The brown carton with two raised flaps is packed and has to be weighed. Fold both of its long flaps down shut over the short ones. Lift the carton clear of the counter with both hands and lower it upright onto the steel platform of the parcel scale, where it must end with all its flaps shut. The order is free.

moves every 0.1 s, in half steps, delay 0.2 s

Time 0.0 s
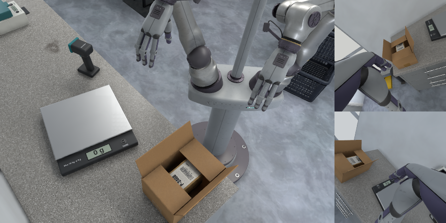C553 R497653424500600499448499414105t516488636i528615637m505616638r482616634 L583672401500600499552501586106t517512636i528385637m506384638r482384634

hold
Lt508496501i500496499m500499500
Lt540471501i501489495m500488499r500496499
Lt563438485i503473485m500473494r498484494
Lt554411463i504465476m500458482r497470485
Lt510406449i504470474m500461477r497470483
Lt483435461m500479485r498478485
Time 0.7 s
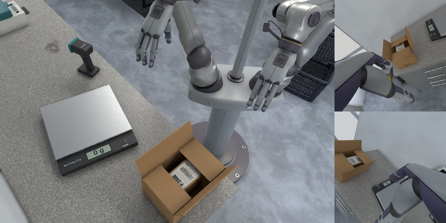C553 R497653424500600499448499414105t516488636i528615637m505616638r482616634 L583672401500600499552501586089t572470631i531365628m506364635r481373630

Lt478467480m500491491r499488490
Lt486487492m500495494r499490490
Lt492495497
Rt508504502i500504499m500501500 Li500500499
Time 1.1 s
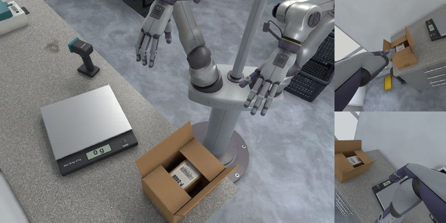C553 R497653424500600499448499414105t516488636i528615637m506616638r482616634 L583672401500600499552501586035t567390584i533342606m505334615r478345612

Rt541529501i502517492m500512499r500505499 Lt498499500m500499499
Rt563562485i503527485m500527494r498516494 Lr500499499
Rt554589463i504537472m500542482r497526488
Rt510594449i503526478m500539477r496535477 Lr500499499
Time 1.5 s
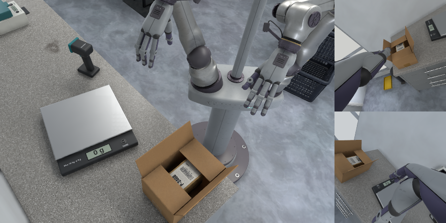C553 R497653424500600499448499414104t544503638i530626633m505623638r482619633 L583672401500600499552501586034t561386582i533341606m505330611r478339606

Rt483566461i502513487m500522484r497527480 Lt501500500
Rm500512488r498514488
Rt486512493i500503496m500505494r499506493 Lt499500500
Rt492505498 Lt497499500
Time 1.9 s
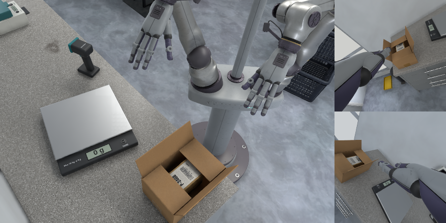C553 R497653424500600499448499414038t572607586i533656609m505666616r478656611 L583672401500600499552501586034t562386582i533341606m505330611r478339605

R499506494497500494500 L497500494502500504500t496498500
R496514484493500489500 L495502487507500509500t499499500
R495522474486500481500 L494504479512500515500t501500500
R495528470483500476500 L493504473516500516500t499500500
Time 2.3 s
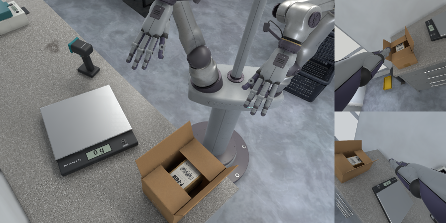C553 R497654423504600497448499414034t562614582i534659605m505670611r478660606 L582672399497600502552500586033t560385582i533341606m505330611r478339605

R494530466481502474500t501500500 L491504469516498520500t499500500
R498532462479502472500 L488506467516498522500t497499500
R500534462479502472500t499500500 L488508465516498522500t501500500
R500536462479504472500t497501500 L488508463518498522500t501500500
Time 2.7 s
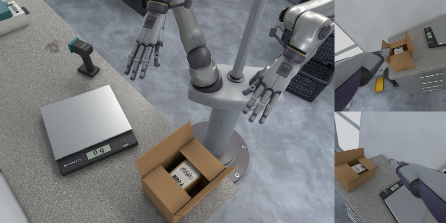C553 R497659416521597485448499415034t562614582i534659605m505670611r478660606 L580673394484598512551498586033t560385582i533341606m506330611r478339605

R502534462477506472500t496502500 L490508465517498524500t503501500
R502534462477508472500t499501500 L490510465517500524500
R504534461477508472500 L490510465516500522500
R506536459477508472500t499500500 L490512465517498524500t501501500
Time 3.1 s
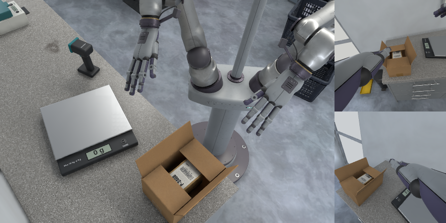C553 R499666407540586470445496417033t560615582i534659605m505670611r478660606 L577674387467591524551496586034t562386582i533341606m506330611r478339605

R508536459477510474500t501500500 L490512465517498524500t501500500
R512536459477512474500 L490514463517498524500t499500500
R514534458479514474500 L490514463517498524500
R516532460481516474500 L492512465517498526500
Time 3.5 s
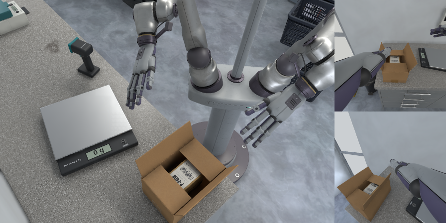C553 R501674397554570453439495421033t560615582i534659605m505670611r478660606 L574676379451580535552494585034t563386582i533341606m506330611r478339605

R520532458481518474500 L492514463517498526500
R524528457481520476500 L492516461515498527500
R526524459484522478500 L492518461515498529500
R528522459486524477500 L492518463517498528500
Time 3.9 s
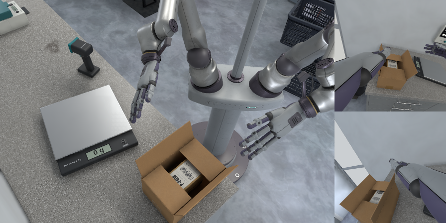C553 R505680387559550437428496430034t561614582i534659605m505670611r478660606 L572679372437564543552494585034t561386582i533341606m505330611r478339605

R532516460489526477500 L492518463517498528500
R534510460494528479500 L492520461517498528500
R534504464496528478500 L492520465515498529500
R535502468496526480500 L492520467515498527500
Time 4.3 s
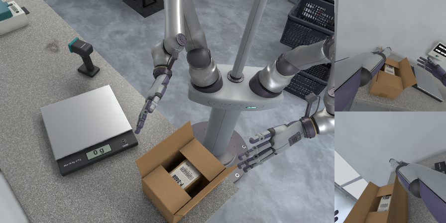C553 R511683378552534422416504446034t561614582i534659605m506670611r478660606 L569682364425544549552495585034t561386582i533341606m506330611r478339605

R535498472498524482500 L493520471513498525500
R530494477500522484500 L493518475511498523500
R521496486501516488500 L496512482508498517500
hold
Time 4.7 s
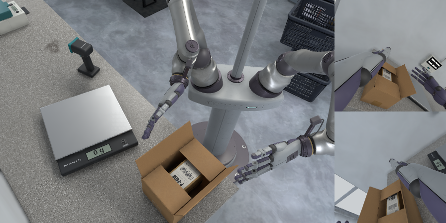C553 R518683371540526412408515463034t561614582i534659605m506670611r478660606 L567685357418523552552497585034t561386582i533341606m506330611r478339605

hold
L500500500
hold
R504512498 L496512504
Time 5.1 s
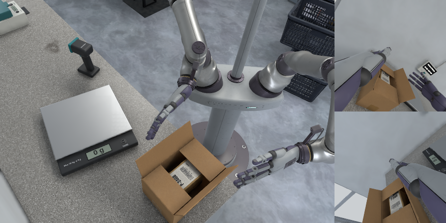C553 R519683370536525410407519468034t561614582i534659605m506670611r478660606 L567686355416517552552498585034t561386582i533341606m505330611r478339605

R509530493 L493530511
R520538482 L484536524502500500500
R531532469 L472532535
R540522458 L460520544
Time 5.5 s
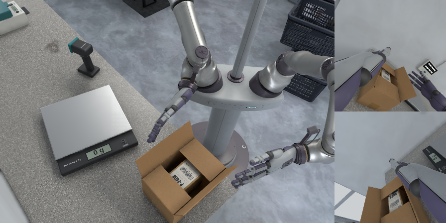C553 R521688368537525410407519467034t561614582i534659605m505670611r478660606 L565691358416517552552497585034t561386582i533341606m505330611r478339605

R543506453 L459506547
R541498453 L459498549
R541500453 L461500546
R536510458r500499502 L466508542
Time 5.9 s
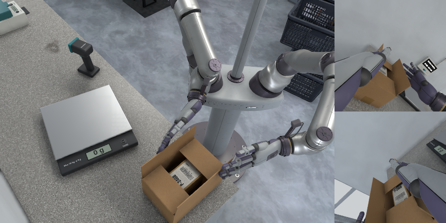C553 R530690358537525410407519467034t561614582i534659605m506670610r478660606 L556693368416517552552497585034t561386582i533341606m505330610r478339605

R532522464r500499502 L472520535
R520530478500500500500 L480528522
R511532489r500501500 L487532511
R506528495 L495528507
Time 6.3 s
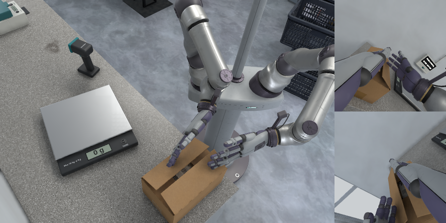C553 R537694350536525410407519468034t561614582i534659605m506670610r478660607 L550697375416517552552497585034t561386582i533341606m506330611r478338605

R502520498 L498522502r500501501
R492508505r500500499 L503504492
R481492510r500501498 L510488481r500501500
R460482522 L522480461r500501500
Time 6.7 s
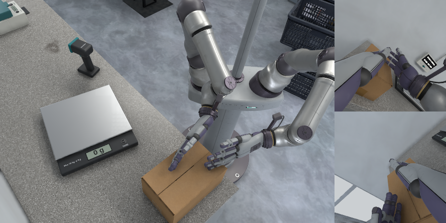C553 R537697350536525410407516467034t561614582i534659605m506670610r478659608 L550701375416517552552498585034t561386582i533341606m506330611r478339606

R441480534499502494500r500500499 L534482442502498502500
R431498535495506492500 L531502428505498508500r500500501
R433520533491510491500 L518524422507498511500r500500501
R450548521491512491500 L503550431509496513500r500499500
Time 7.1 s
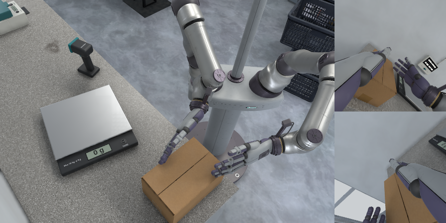C553 R526694356535523409407520469034t561614582i534659605m506670610r478660606 L555698364415515551552497586034t561386582i533341606m506330611r478340606

R473572511493510493500 L493572454507496511500
R492582499495508494500 L483580472505498510500
R501574494495506494500 L476570486503498508500
R507564489496506496500 L473560493502498504500r500499499
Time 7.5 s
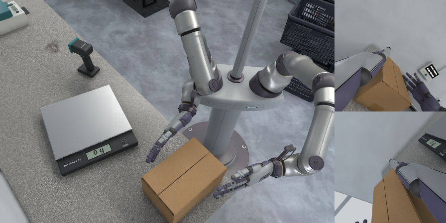C553 R519707359530516406406523474034t561614582i534659605m506670610r478660606 L554711353414505551551497586034t561386582i533341606m505330611r478339606

R513550487 L472546499502498502500
R511532489 L478530502
R506512495
hold
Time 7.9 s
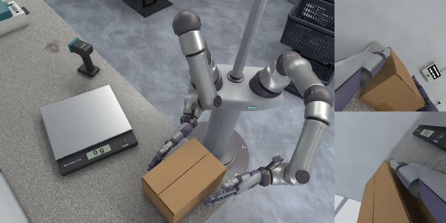C553 R521718356528513405406524476034t561614582i534659605m506670610r478660606 L549722352413503550550497587034t561386582i533341606m505330611r478338605

R500500500
L500500500
R505500493 L494500505
R515500486 L487500513
R520500480 L484500520
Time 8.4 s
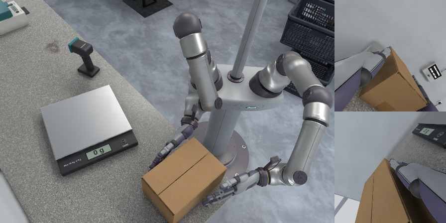C553 R521719356528514405406524476034t561614582i534659605m505670610r478660606 L548722352413503550550497587034t561386582i533341606m506330611r478338605

R520500476 L480500524
R522500476 L480500524
R525500473i500499501 L477498527i500502502m500501502
R525494473500498500500r500501500 L475494531t499499500m500502503r500501501
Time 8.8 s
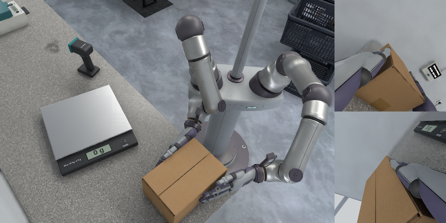C553 R524719352527513405406525477034t561615581i534660604m505671610r478660605 L545722356412503548548497588036t561386582i534339603m505327607r478338604

R525486473t500499502i500498502m500499502 L473486533m500504505r500502503
R526476475r500499502 L471472533t500501503i499505507m500505507r500503505
R524466479t501498502i500498503m500498503r500497503 L469458533496516500500t500502504i499507509m500508511r501504505
R524454481t502498502m500497504 L469448533t501503504i499508510m500509512r501505506
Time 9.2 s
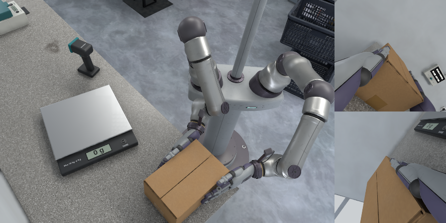C553 R526716350526512404406526477034t561615581i534660604m505672609r477663603 L545721356410502543543495590037t560383578i534336598m506324603r477335600

R522446482t501498502r500497504 L469442533t498502505i499509511m500507510r501506508
R524444481m500496504 L469438533t501503505i499510512m500509511r501507508
R524446481i500499502m500496504r500496505 L469440533t501503505i499510513m500509512
R524464481m500497503 L469456533t501504506i499511513m500510512r501507508
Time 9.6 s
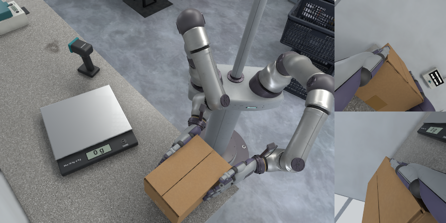C553 R526704350527512404406526477034t560615582i534659605m505672609r477663603 L545709356409501542542494591036t561384578i534337599m506325605r477336601

R522484482t502499502i500499501m500497504 L469476533t502504506i499511513m500510513r501507508
R524498479i500498502 Lt501504506i499510512m500510512
Rt502498501m500496505r501495506 Lt500504506m500511512r501506508
Ri500499501r501494507 Lt501504506i499510512m500511512r501506508
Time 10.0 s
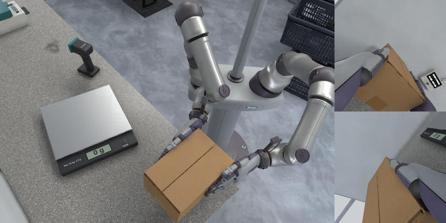C553 R526699350526512404406526477035t562614582i534660605m505671609r477663603 L545704356409501541541494591036t561385580i534338601m506327607r478338603

Rt499500501i500497503 Lt501504506i499511513
R516502484t494502502m500495505r501493508 L464492540i498512513m500514515r501509510
R502502496t497500502m500495506 L447492550i498513514r501509511
R483502508i500497504r501493508 L426494562t500503505i498513514
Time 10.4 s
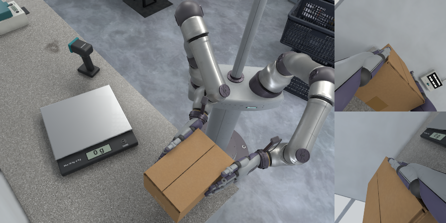C553 R525699350526512404406526478035t564613581i534659605m505671609r478662603 L545704356409501541540494591036t562386582i534339602m505328608r478338604

R464502520t499499501i499496504m500495506 L408494576m500514514r501509510
R451502529i500497504r501493509 L395492586t499503505i498513514m500514514r501507508
R440502537t499500501 L383492595t500503504r501506506
R432504539i500497504m500495506r501492510 L378494600m500514514r501505505
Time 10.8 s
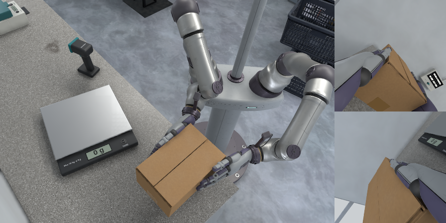C553 R515699357525512404406525478033t559614582i533658606m505671610r478662603 L535704362408502540540494592035t563387583i534340604m505330610r478341608

R428504542i500498503r501493508 L374492602492528503500t499502503r501504504
R428504542502496502500t502499500 L376492602i498513514m500515515r501506506
R428502542t503499500i500498502r501493508 L376492604m500515515
R428502542 L378494604i498514514
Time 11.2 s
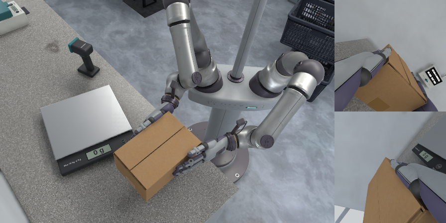C553 R496699369525512404406525478033t559615582i533659606m505671610r478662604 L515704375409502541540494591035t562387583i534340604m505330610r478340607

R428504542500496502500t502499500i499495505m500494506 L378494604t499501503i498513513
R428506542t502499501i499495505m500494507r501492509 L380494603
R426504542502496502500i499496503r501491510 L382494605i498513514
R428504540i500498502r501490511 L384492605t498501502
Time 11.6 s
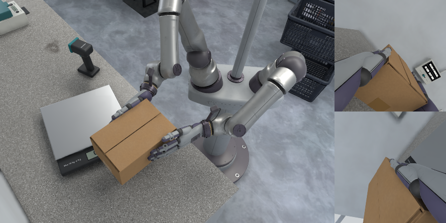C553 R477699383525512404406525479033t560615582i533659606m505671609r478662603 L495704388409502541541494591035t562387583i534341605m506330611r478341608

R430504540500496502500t501499500i500497503m500493508r501489511 L386492603t497500502i498514514
R432506539t501499500i500499502 L390494602r501505505
R434504537500496502500t500500501i500498502r501489512 L394494602
R437504535t500500501i500498503r501490510 L398494601494526505500t497500502
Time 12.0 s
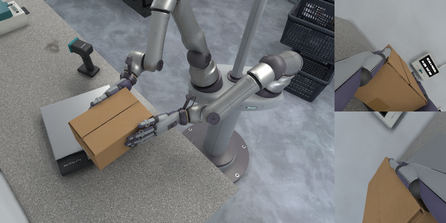C553 R455699397524513404405525479034t561614582i533659605m505671610r478662604 L473704402409503542541494591034t562387583i533341605m506331611r478342608

R443504530i500497503 L408496596t498500501
R454506523i499497504m500492508r501489512 L419498589m500514514
R465510516t500499501r502486514 L431502584t497500501
R475514509m500492509 L442506579m500513514
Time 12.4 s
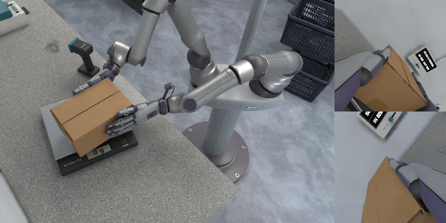C553 R441700407524513404405525480034t563614582i534659605m505671610r478661604 L458704411410503543543494590034t562386582i533341605m505331611r478341607

R486518499t499500501m500492509r501488512 L453512569
R497522492m500491510r501488512 L465518564t497500502r501504505
R506522485498492500500t499500501m500492509 L476520557t498500501m500514514
R514520482 L482518554t497500502m500515515r501504505
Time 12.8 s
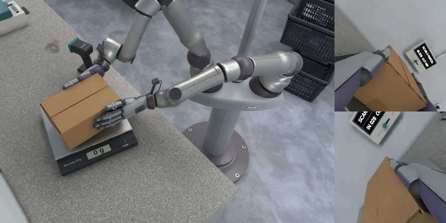C553 R431703413523514404405525481034t562614582i533659605m505670610r478660605 L448707417410503542542494590033t560386582i533342606m505330612r478341607

R518518480t499500501r501488512 L487514550t497500501r500502503
R522516478t499500501 L491512549
Rr501489513 Li498512512r500502503
Rt497500501r501489512 Lt497499501m500515514r501505506
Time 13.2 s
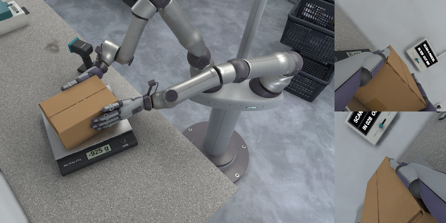C553 R430707414522513403405525482034t563614581i533659605m506670611r478660606 L446710418410503542542495590033t559386582i533342606m505330612r478340607

Rr501491510 Lt498500501
Lt497499501m500514513
R520502476t499499502 L495506545t499500501m500513513
R512502485t498500502 L502506536
